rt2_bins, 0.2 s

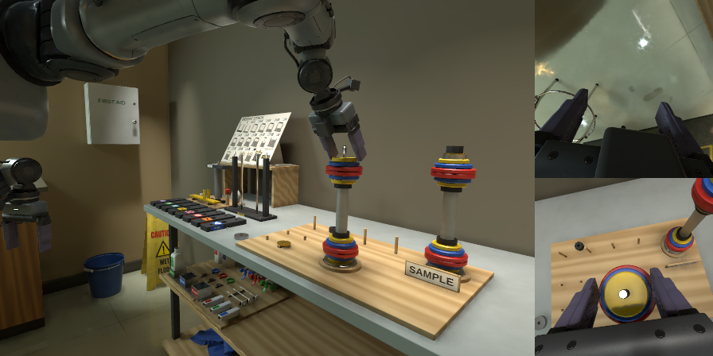R 334 -688 288, 44 -39 -81, -65 -76 1, 68. L 277 160 22, 0 0 -100, 0 -100 0, 94. Base. Camera -391 -611 309, 98 15 -12, 16 -99 1

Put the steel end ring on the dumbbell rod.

0 149 127 139 128 126 128 92 128 128 128 128 128 128 0 128 128 128
